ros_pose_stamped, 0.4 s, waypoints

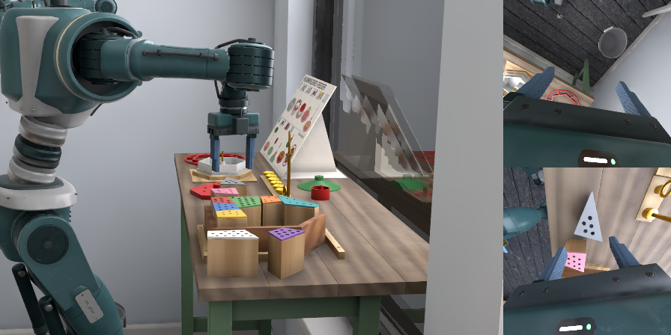R 363 -195 960, -1 0 -100, 100 -3 -1, 76. L 305 484 1105, 0 0 -100, 0 100 0, 110. Base. Camera -463 -1706 1305, 49 85 -20, 87 -50 1
right_pose: {position: {x: 0.3627, y: -0.1946, z: 0.9604}, orientation: {x: -0.718, y: -0.696, z: 0.005, w: 0.004}}
right_gripper: {position: 0.0755}
left_pose: {position: {x: 0.3055, y: 0.4841, z: 1.1048}, orientation: {x: 0.000, y: -1.000, z: 0.000, w: 0.000}}
left_gripper: {position: 0.1100}
base: {forward: 0.0000, left: 0.0000, turn_left: 0.000}

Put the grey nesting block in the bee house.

right_pose: {position: {x: 0.3684, y: -0.1782, z: 0.9542}, orientation: {x: -0.705, y: -0.709, z: 0.001, w: 0.005}}
left_pose: {position: {x: 0.3051, y: 0.4837, z: 1.1050}, orientation: {x: 0.000, y: -1.000, z: 0.000, w: 0.000}}
base: {forward: -0.0001, left: -0.0002, turn_left: 0.000}
